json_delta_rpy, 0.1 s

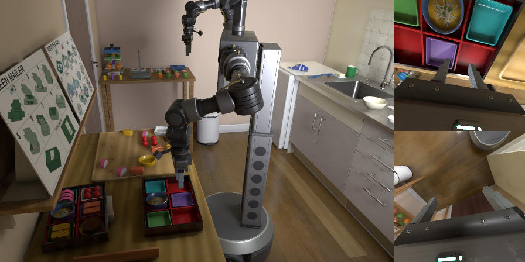R 363 -483 349, 0 0 -100, 0 100 0, 110. L 241 620 77, 0 0 -100, 29 -96 0, 44. Base. Camera 79 1567 753, 9 -90 -43, -99 -11 2

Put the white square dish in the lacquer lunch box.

{"left": {"position": {"x": 8.1, "y": -22.7, "z": 1.5}, "rotation": {"roll": 0.2, "pitch": -0.2, "yaw": -1.0}}}
